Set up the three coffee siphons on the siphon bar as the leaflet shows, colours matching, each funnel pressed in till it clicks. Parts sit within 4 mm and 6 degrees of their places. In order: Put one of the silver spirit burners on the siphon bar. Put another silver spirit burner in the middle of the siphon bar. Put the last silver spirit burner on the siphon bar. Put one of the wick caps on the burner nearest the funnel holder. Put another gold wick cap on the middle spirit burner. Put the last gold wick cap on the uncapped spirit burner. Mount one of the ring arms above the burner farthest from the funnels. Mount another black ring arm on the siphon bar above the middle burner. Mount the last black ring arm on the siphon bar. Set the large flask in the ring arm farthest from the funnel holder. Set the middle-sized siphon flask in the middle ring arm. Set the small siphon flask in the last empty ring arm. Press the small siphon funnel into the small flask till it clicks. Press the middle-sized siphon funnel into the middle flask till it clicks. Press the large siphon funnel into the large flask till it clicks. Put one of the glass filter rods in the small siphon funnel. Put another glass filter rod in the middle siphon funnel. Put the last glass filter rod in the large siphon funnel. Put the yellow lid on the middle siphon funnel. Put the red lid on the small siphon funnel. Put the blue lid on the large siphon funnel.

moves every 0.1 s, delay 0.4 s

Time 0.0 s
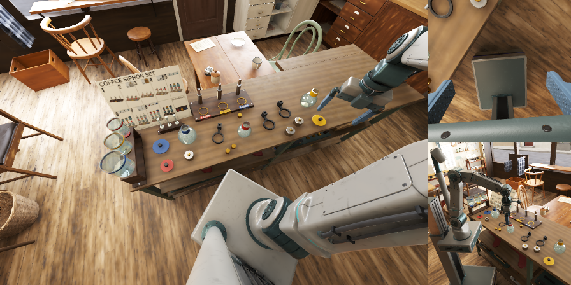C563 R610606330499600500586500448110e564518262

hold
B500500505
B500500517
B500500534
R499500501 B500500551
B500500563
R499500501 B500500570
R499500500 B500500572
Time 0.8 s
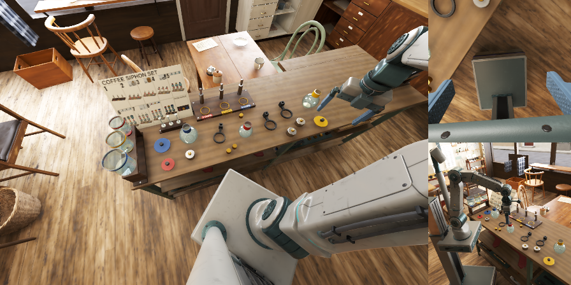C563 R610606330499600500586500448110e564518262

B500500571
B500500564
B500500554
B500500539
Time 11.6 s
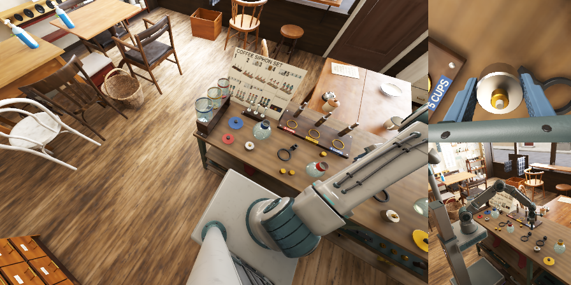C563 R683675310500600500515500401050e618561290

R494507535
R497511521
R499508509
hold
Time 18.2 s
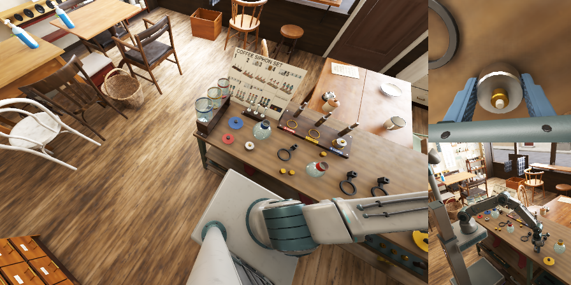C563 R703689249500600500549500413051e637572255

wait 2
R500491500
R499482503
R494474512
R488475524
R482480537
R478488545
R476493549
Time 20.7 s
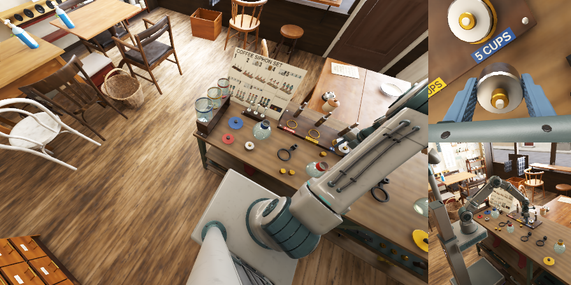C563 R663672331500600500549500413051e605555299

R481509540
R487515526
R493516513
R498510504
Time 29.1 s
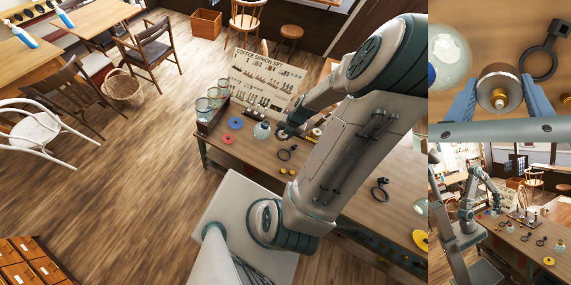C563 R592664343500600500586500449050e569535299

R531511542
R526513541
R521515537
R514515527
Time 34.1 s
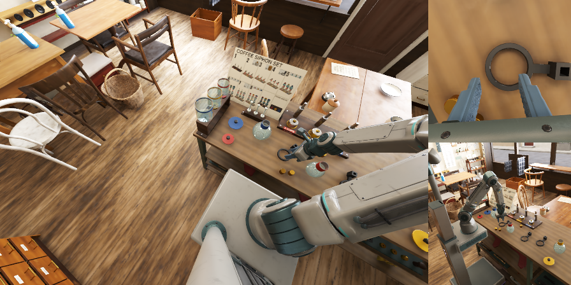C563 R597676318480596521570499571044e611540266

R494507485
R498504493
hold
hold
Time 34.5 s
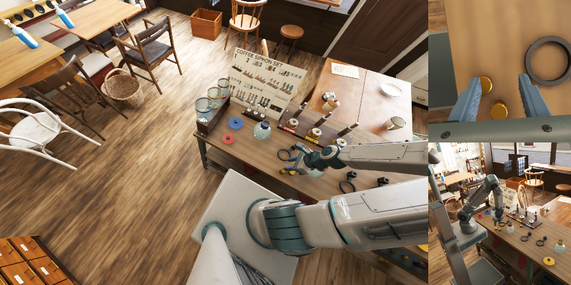C563 R592678305472594518552500585044e616543258

R498505500
R496511500
R496517500
R498520500
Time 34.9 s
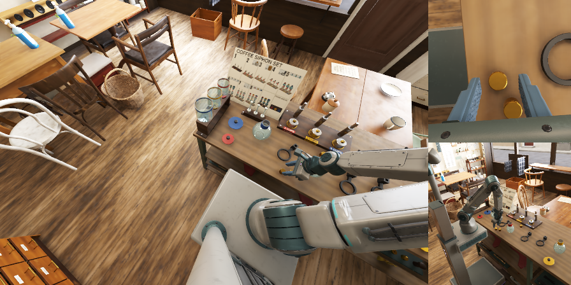C563 R591679302471594518551500586044e617544257

R500518499
R500512499
R500506500
hold
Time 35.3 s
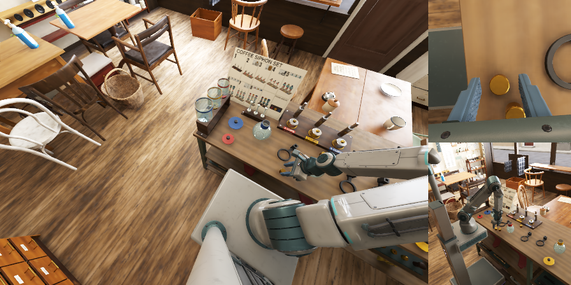C563 R590683302471594518551500586044e619546261

hold
R501499500500500500460
R500500500500500500460
R500500500500500500460
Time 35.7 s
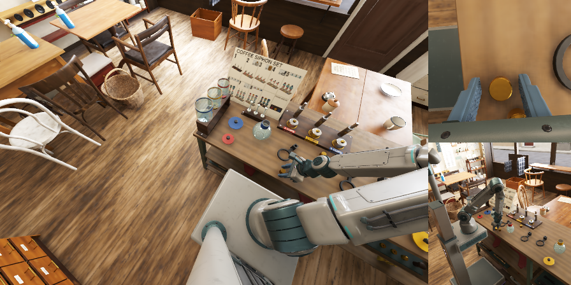C563 R590689302470594518552500586044e622551265

R500500500500500500490
R500500500500500500490
R500500500500500500490
hold
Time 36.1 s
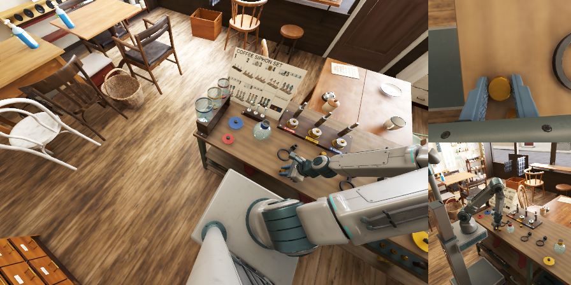C563 R590689302471594518552500586025e622551265

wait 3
R500491501
R501481503
R505473513500503500500
R510472526500506500500
R516477540500510500500
R519483548500513500500e491495514
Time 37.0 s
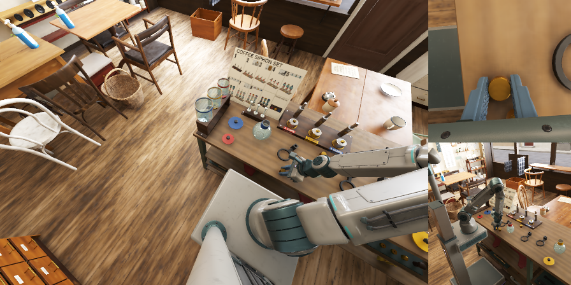C563 R590686302471594518552500586025e620548262

R521487552500516500500e492499522
R522489553500518500500e491500524
R522490552501519500500e491502525
R521490552501519500500
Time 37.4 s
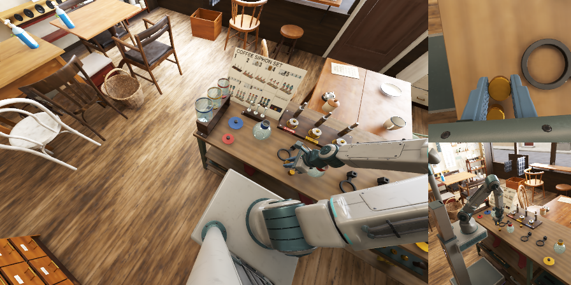C563 R594677312473594520558500581025e616543261

R521490552501519499500
R521490552500519499500
R522489552500519500500
R522489551501518500500
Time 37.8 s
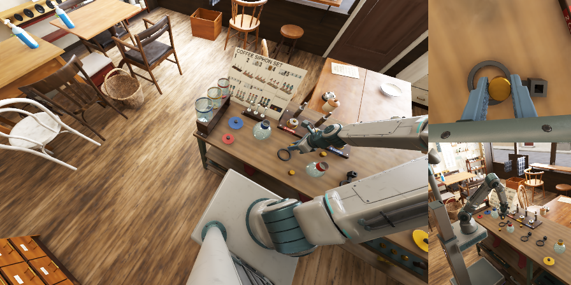C563 R603672334478594526577501564025e612543271

R521492549501515499500
R518496544500512499500
R513503533
R509508520
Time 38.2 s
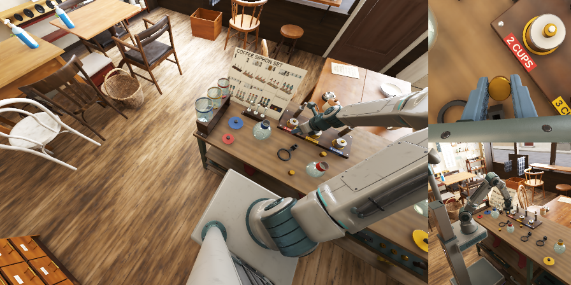C563 R612668356486594530591501541025e608545283

R505507508
R502503502501501500500
hold
R500500499500500500500
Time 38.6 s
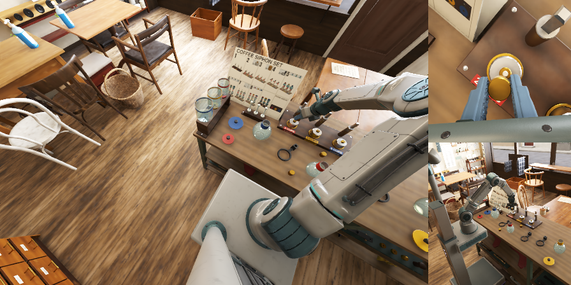C563 R619666374491594532597500525025e604550294

R500501499
R499506500
R498512500
R499514500
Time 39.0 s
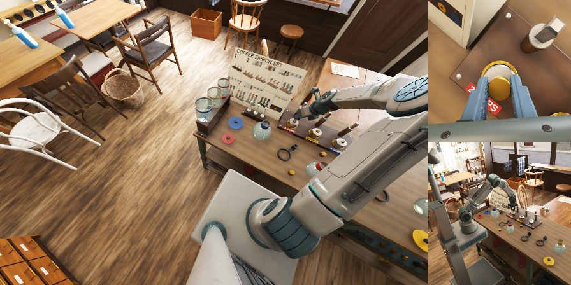C563 R620668376492594533597500524025e605552296

R499512500
R500510500
R500510500
R500507500
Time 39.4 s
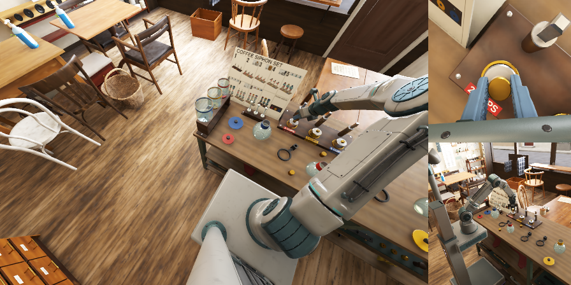C563 R620671376492594533597500524025e606554298

hold
hold
R500501500500500500515
hold
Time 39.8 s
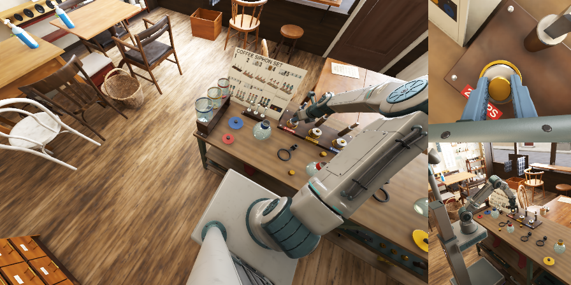C563 R620676376492594533597500524025e607557299

hold
hold
R500494500
R500485500
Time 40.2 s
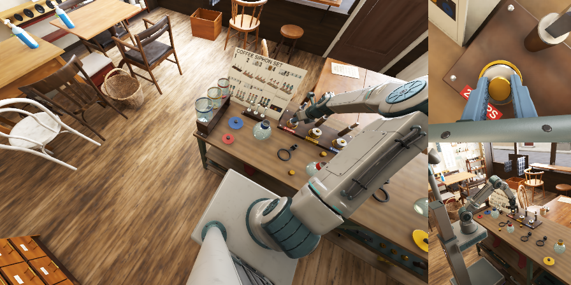C563 R620676376492594533597500524036e607557299

R499479496
R497479488500498500500
R494485475499495500500
R491495460498490499500
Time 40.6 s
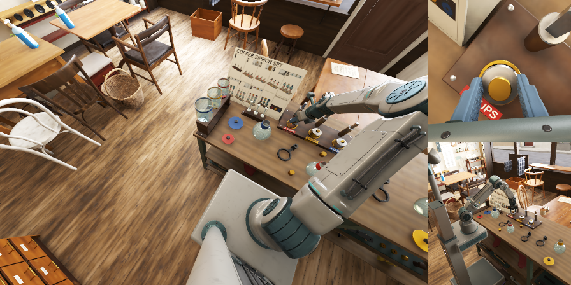C563 R620675376492594533597500524040e607556299

R488503450496486499504
R487507444496483499500
R487508444496481499500
R487509445496480498500
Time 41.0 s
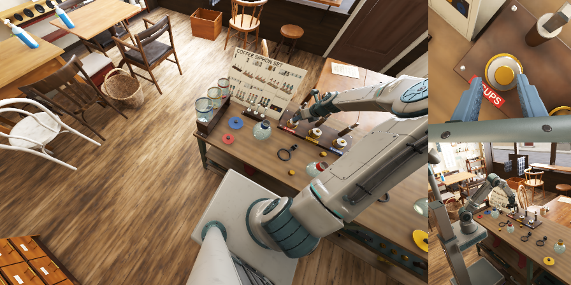C563 R618667369491594532596500529040e606548290

R487508447496480498500
R487508446496480498500
R488508445496481497500
R488509444496481497500
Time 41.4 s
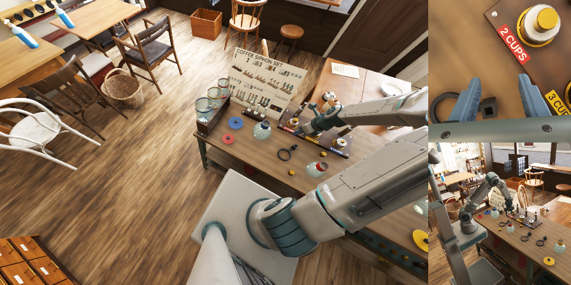C563 R613670346486596524586500552044e608543279

R488509445497483497500
R489510447497485498500
R491510456498489498500
R493510470499494499500
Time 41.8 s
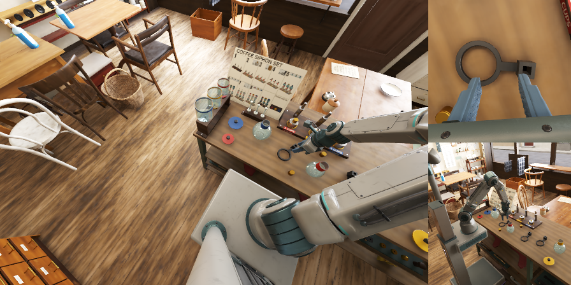C563 R607673323484598515568499574044e608539270

R496508483
R498504492
hold
hold
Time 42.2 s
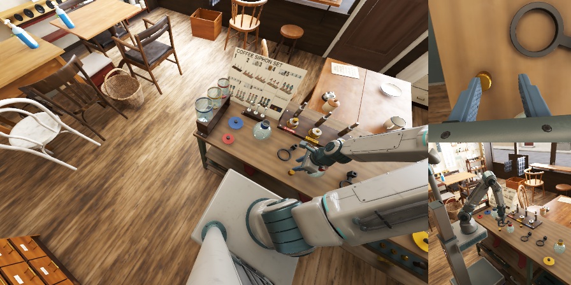C563 R604677305485598510553500585044e608538266

hold
R499505500
R497512500
R497518500
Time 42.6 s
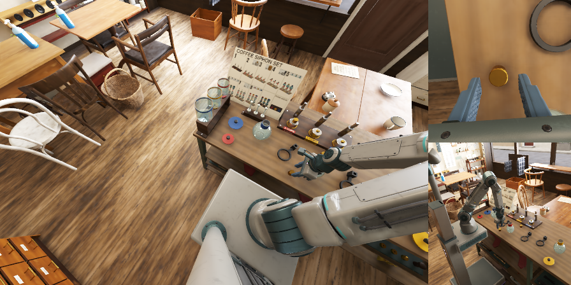C563 R602679300485598509551500586044e609538266

R499520500
R500517500
R500513500
R500507500
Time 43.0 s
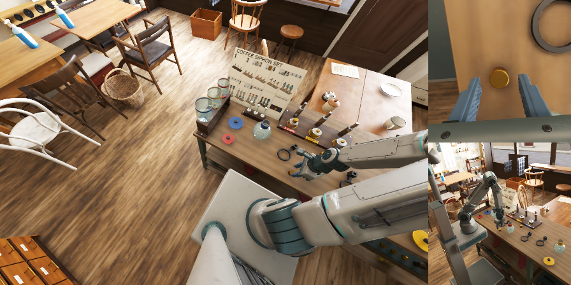C563 R602681300485598509551500586044e610540268

hold
hold
R500500500500500500460
R500500500500500500460
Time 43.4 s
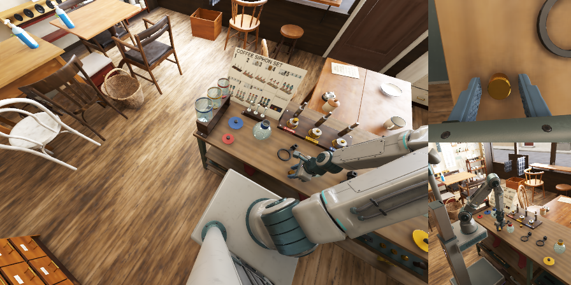C563 R601689300485598509552500586044e613546275

R500500500500500500460
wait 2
R500500500500500500490
R500500500500500500490
R500500500500500500490
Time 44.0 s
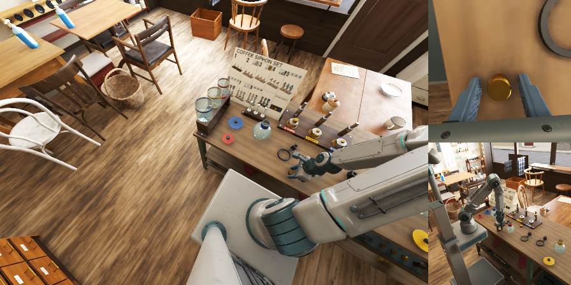C563 R602689300485598509552500586044e613546275

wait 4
R500490500
R502480503
R509473511500504500500
R518472522500508500500
R526476531500513500500
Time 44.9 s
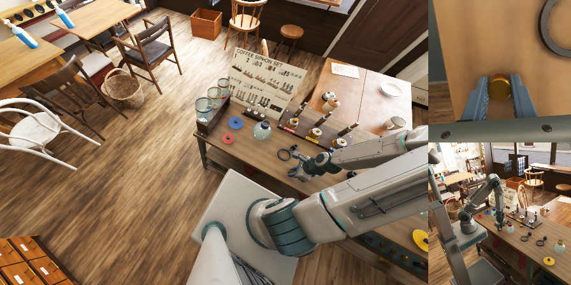C563 R601688300485598509552500586025e612544274

R529483536500517500500
R529489537500520500500
R528491535500520500500
R527492532500519500500e497503516
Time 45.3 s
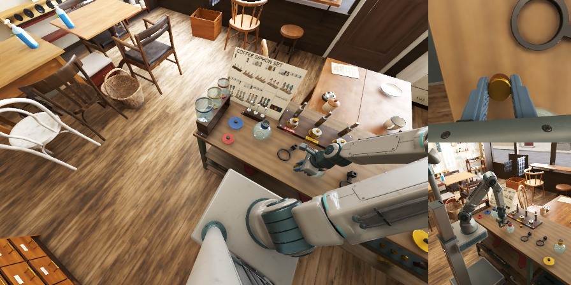C563 R608677308487599510560500580025e609539267

R526492530501519500500
R525492531501520499500
R525492530500520499500
R526492531500519499500
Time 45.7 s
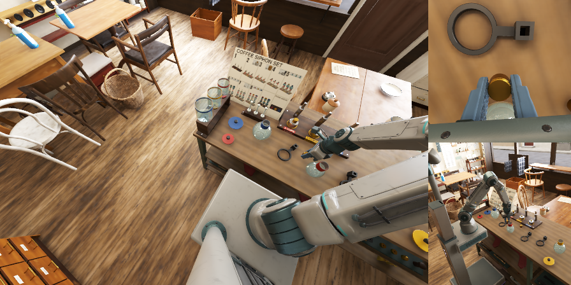C563 R619673321489599513578500562025e609540270

R527492531500519500500
R528492533501520500500
R529491535501520499500
R529493536500518499500
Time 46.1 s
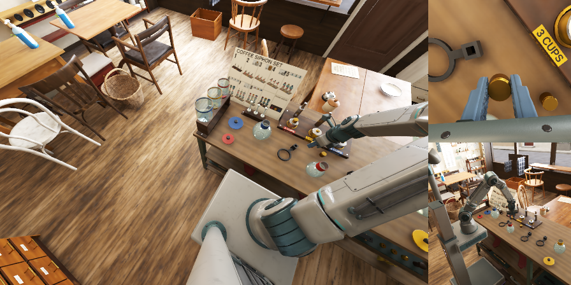C563 R631670336494599516594500535025e607542279

R528496534500515500500
R522503526500510500500
R515508516
R506507508
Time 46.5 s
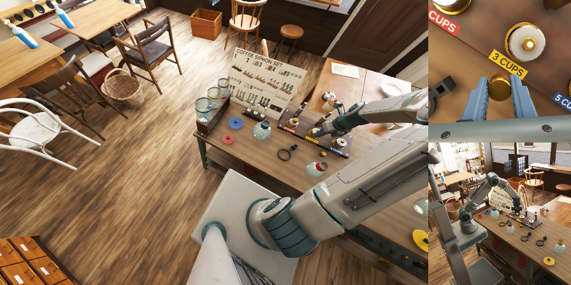C563 R641667348498599517599500510025e607546285

hold
hold
hold
R500506500
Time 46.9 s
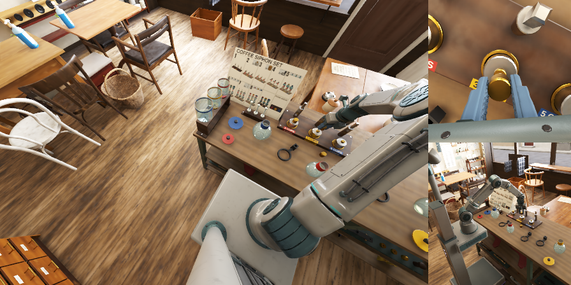C563 R649668358500599517600500498025e609553293

R499513500
R499515500
R499513500
R500511499
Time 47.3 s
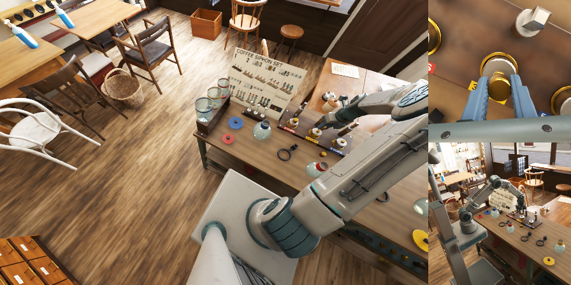C563 R650669358501599517600500498025e609554294

R500510500
R500506500
hold
hold
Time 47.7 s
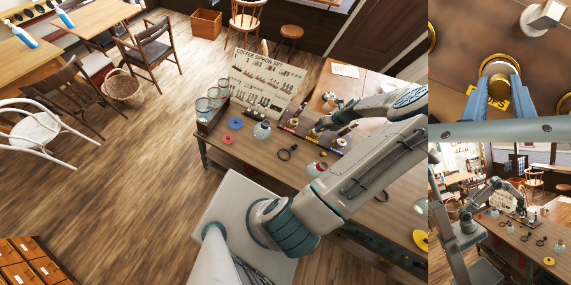C563 R649674358500599517600500498025e610557295

R500501499500500500515
hold
hold
hold
R500498500
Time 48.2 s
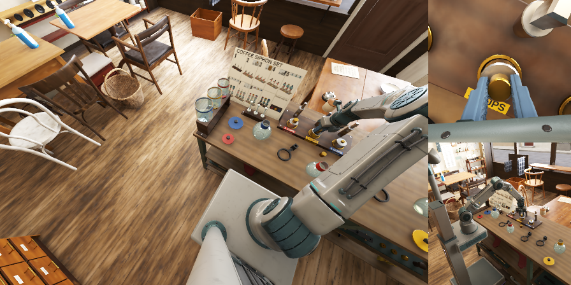C563 R649676358500599517600500498025e611558296

R500491501
R500483500
R500477496500501500500
R501477490499502500504
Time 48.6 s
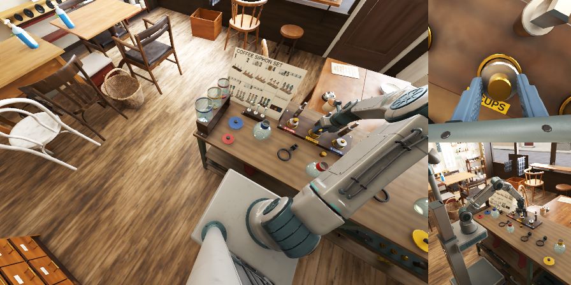C563 R649677358500599517600500498040e611558296

R504486478497504500500
R505499466495508500500
R506511457493511501500
R507519453491513502500
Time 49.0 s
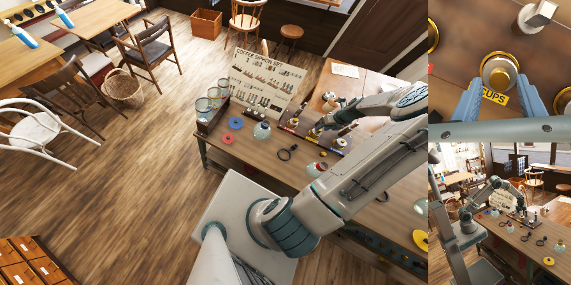C563 R649668356501599517600500497044e609553293

R507521455492512502500
R505520460493510501500
R504517471496506501500
R503514482498503500500
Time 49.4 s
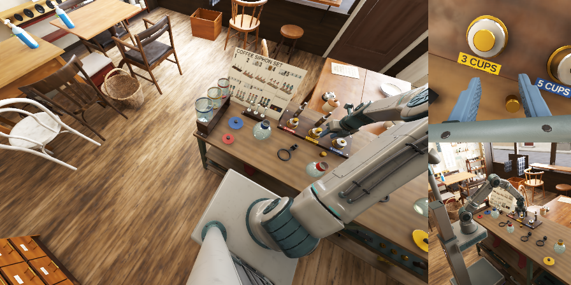C563 R651670342501600509599500485044e608550291

R502508491499501500500
hold
hold
hold
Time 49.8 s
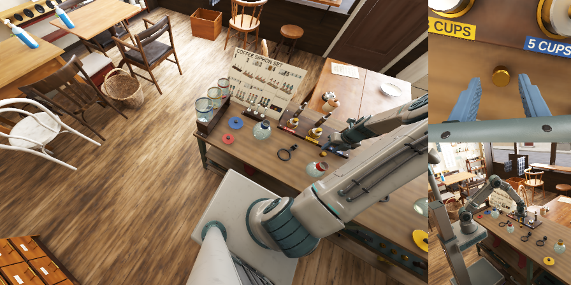C563 R654678328500600501596500473044e610552290

R499506500
R497512500
R498519500
R499521500
R500519500
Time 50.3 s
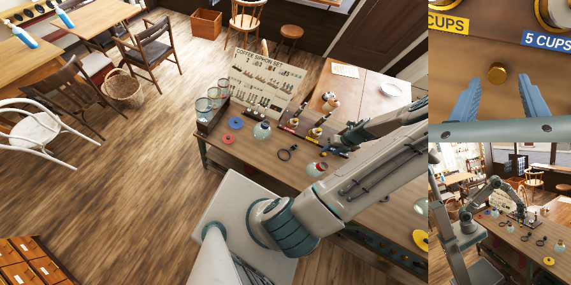C563 R654680326500600500596500473044e611553290

R500513500
R500506500
R500502500
hold
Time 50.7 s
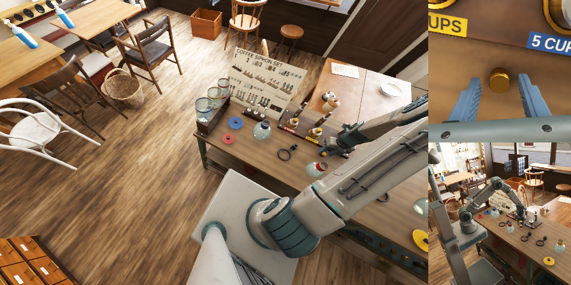C563 R653687326500600500596500473044e614558293

R500500500500500500460
R500500500500500500460
R500500500500500500470
hold
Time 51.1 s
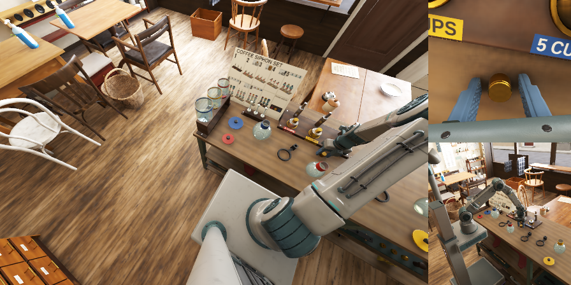C563 R653690326500600500596500473044e614559293

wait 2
R500490500
R502479501
R509467505
R518461509
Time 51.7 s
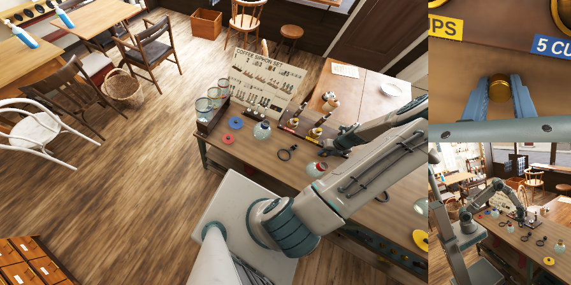C563 R653690326500600500596500473025e614559293

R530462516
R538468521
R542478524
R541486523500501500500
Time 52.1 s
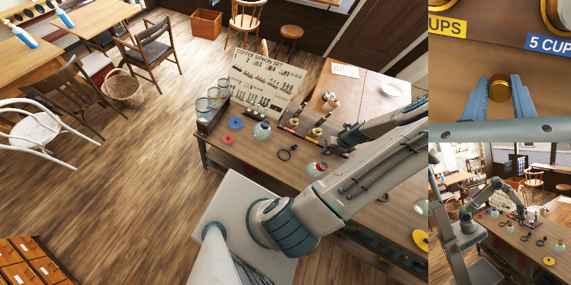C563 R655682327501600500596500473025e612555291

R531496517
R520504510
R509505505
hold
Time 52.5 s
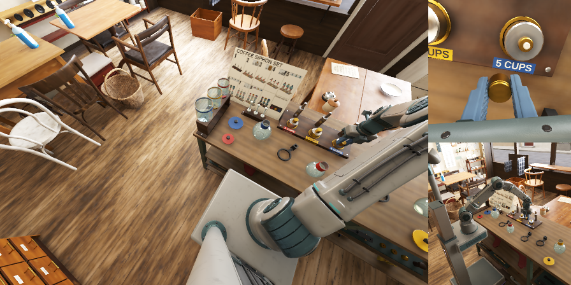C563 R671668336500600500596500473025e616560292

hold
hold
R499507501
R499514502
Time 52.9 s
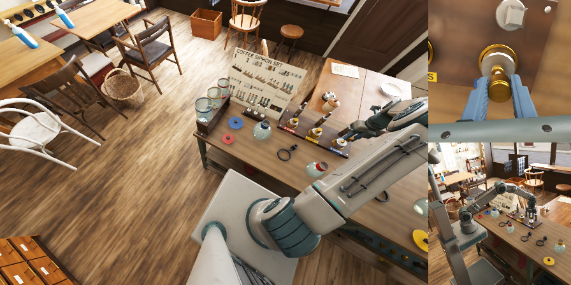C563 R679669340500600500596500472025e619566293

R499516501
R500513500
R500511500
R500510500
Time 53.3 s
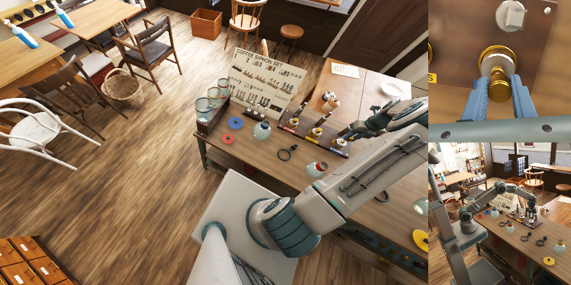C563 R678671340500600500596500472025e620567294

R500506500
hold
hold
hold
